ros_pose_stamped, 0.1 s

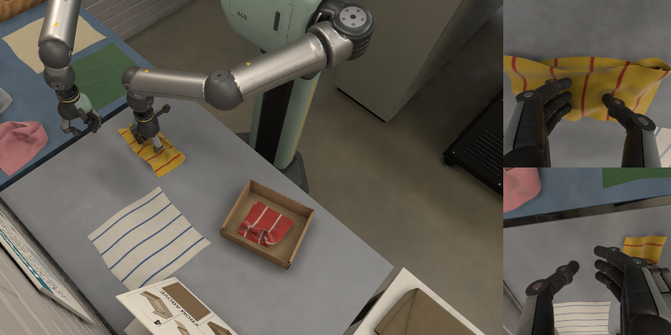R 585 -305 124, 0 1 -100, -99 14 0, 23, tips 0 -21 145, 23 19 147, 0 19 146, -23 19 147. L 453 -168 24, 0 0 -100, 16 99 0, 46, tips 0 33 145, 23 -31 147, 0 -31 147, -23 -31 147. Base. Camera 903 499 1202, -44 -26 -86, -62 78 8
right_pose: {position: {x: 0.5854, y: -0.3053, z: 0.1239}, orientation: {x: -0.657, y: 0.754, z: 0.003, w: 0.001}}
right_gripper: {position: 0.0228}
right_thumb: {thumb_x: 0.0000, thumb_y: -0.0213, thumb_z: 0.1446}
right_index: {index_x: 0.0230, index_y: 0.0192, index_z: 0.1466}
right_middle: {middle_x: 0.0000, middle_y: 0.0191, middle_z: 0.1463}
right_ring: {ring_x: -0.0230, ring_y: 0.0192, ring_z: 0.1466}
left_pose: {position: {x: 0.4530, y: -0.1684, z: 0.0242}, orientation: {x: 0.081, y: 0.997, z: 0.000, w: 0.002}}
left_gripper: {position: 0.0460}
left_thumb: {thumb_x: 0.0000, thumb_y: 0.0326, thumb_z: 0.1454}
left_index: {index_x: 0.0230, index_y: -0.0313, index_z: 0.1469}
left_middle: {middle_x: 0.0000, middle_y: -0.0311, middle_z: 0.1467}
left_ring: {ring_x: -0.0230, ring_y: -0.0312, ring_z: 0.1467}
base: {forward: 0.0000, left: 0.0000, turn_left: 0.000}

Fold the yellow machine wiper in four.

right_pose: {position: {x: 0.5856, y: -0.3053, z: 0.1238}, orientation: {x: -0.657, y: 0.754, z: 0.003, w: 0.001}}
right_gripper: {position: 0.0226}
right_thumb: {thumb_x: 0.0000, thumb_y: -0.0212, thumb_z: 0.1443}
right_index: {index_x: 0.0230, index_y: 0.0194, index_z: 0.1466}
right_middle: {middle_x: 0.0000, middle_y: 0.0193, middle_z: 0.1464}
right_ring: {ring_x: -0.0230, ring_y: 0.0193, ring_z: 0.1465}
left_pose: {position: {x: 0.4532, y: -0.1685, z: 0.0221}, orientation: {x: 0.082, y: 0.997, z: 0.000, w: 0.002}}
left_gripper: {position: 0.0461}
left_thumb: {thumb_x: 0.0000, thumb_y: 0.0327, thumb_z: 0.1453}
left_index: {index_x: 0.0230, index_y: -0.0314, index_z: 0.1468}
left_middle: {middle_x: 0.0000, middle_y: -0.0312, middle_z: 0.1466}
left_ring: {ring_x: -0.0230, ring_y: -0.0313, ring_z: 0.1467}
